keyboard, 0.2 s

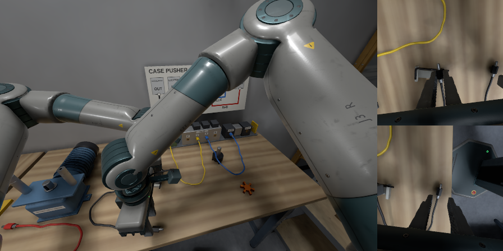R -112 439 150, 0 100 -1, 6 -1 -100, 36. L -120 453 310, 0 100 -1, 23 -1 -97, 15. Base. Camera 1363, 0 55 83, 100 0 0

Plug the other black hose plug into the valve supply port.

R> w1 L> a1 x15
